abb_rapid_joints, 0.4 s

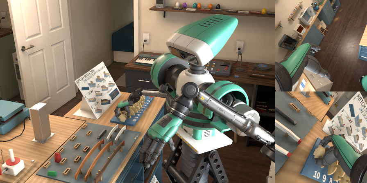R joints -47 14 58 98 50 -42 -11, 85 -658 48, -1 -8 -100, 72 -69 5, 50, tips 15 12 124, 24 77 125, 6 77 125, -10 43 56, -22 42 51. L joints 50 88 -15 128 83 -94 46, 370 336 486, -1 0 -100, -99 -16 1, 96, tips 15 12 123, 21 -106 124, 4 -106 125, -12 -107 122, -28 -104 102. Torso joints 443. Base. Camera 772 1052 1074, -38 -82 -42, -91 42 -1
T_ROB_R: MoveAbsJ [-46.8,14.2,57.8,98.1,49.5,-41.6,-11.2], vmax, fine, tool0;
T_ROB_R: g_MoveTo 50.0;
T_ROB_R: Set_thumb [14.9,11.8,124.2];
T_ROB_R: Set_index [24.0,77.0,125.3];
T_ROB_R: Set_middle [6.4,76.7,125.2];
T_ROB_R: Set_ring [-10.1,43.2,55.8];
T_ROB_R: Set_little [-21.8,41.8,51.3];
T_ROB_L: MoveAbsJ [49.9,87.8,-15.0,127.8,83.0,-93.7,45.6], vmax, fine, tool0;
T_ROB_L: g_MoveTo 96.0;
T_ROB_L: Set_thumb [15.1,12.1,123.1];
T_ROB_L: Set_index [21.1,-105.7,124.2];
T_ROB_L: Set_middle [4.0,-106.2,125.3];
T_ROB_L: Set_ring [-12.5,-106.9,121.5];
T_ROB_L: Set_little [-28.1,-104.4,102.2];
Set_torso [443.4];
Set_base [0.0,0.0,0.0];

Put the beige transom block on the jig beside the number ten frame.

T_ROB_R: MoveAbsJ [-47.1,14.0,58.0,98.6,49.6,-41.8,-11.1], vmax, fine, tool0;
T_ROB_R: g_MoveTo 54.3;
T_ROB_R: Set_thumb [15.0,9.1,124.3];
T_ROB_R: Set_index [24.2,79.6,125.5];
T_ROB_R: Set_middle [6.4,79.2,125.2];
T_ROB_R: Set_ring [-10.4,42.6,55.9];
T_ROB_R: Set_little [-21.1,40.9,52.1];
T_ROB_L: MoveAbsJ [49.9,88.2,-15.0,127.8,83.2,-93.4,45.6], vmax, fine, tool0;
Set_base [-0.1,0.0,0.0];
